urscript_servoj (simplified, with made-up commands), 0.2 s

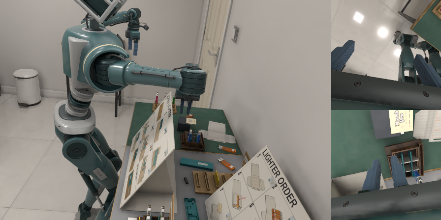R joints 98 44 -106 112 -88 76 -1, 423 -160 135, 2 4 -100, 93 -37 1, 20. L joints 108 89 -83 127 -74 109 -138, 298 366 281, 0 0 -100, 0 -100 0, 110. Torso joints 401. Base. Camera -126 -1148 708, 37 81 -46, 93 -36 11
right: servoj([1.7153, 0.7710, -1.8488, 1.9558, -1.5446, 1.3194, -0.0206])
right: rq_move(208)
left: servoj([1.8845, 1.5473, -1.4492, 2.2248, -1.2891, 1.9073, -2.4151])
left: rq_move(0)
set_torso([0.401])
set_base([0.000, 0.000, 0.0000])

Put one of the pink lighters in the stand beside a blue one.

right: servoj([1.7164, 0.6214, -1.8411, 1.8950, -1.5186, 1.2830, 0.0551])
left: servoj([1.8864, 1.5459, -1.4474, 2.2222, -1.2861, 1.9104, -2.4154])
set_torso([0.400])
set_base([0.000, 0.000, -0.0003])
